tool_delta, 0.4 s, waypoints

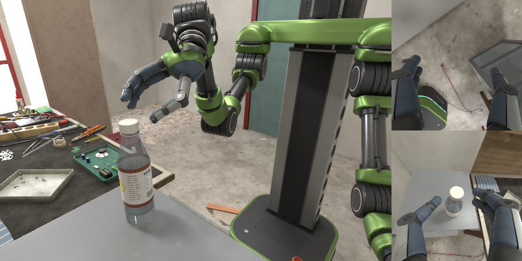R -95 129 410, -63 57 -53, -73 -19 66, 58, tips 0 -38 146, 12 37 146, -12 37 146. L 333 719 175, -6 99 -10, -97 -8 -21, 126, tips 0 75 145, 12 -74 147, -12 -74 147. Camera 1247, -1 40 92, 100 1 0

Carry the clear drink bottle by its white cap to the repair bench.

R501500535500500500499t500501500i500500500m500500500 L500500500500500500500
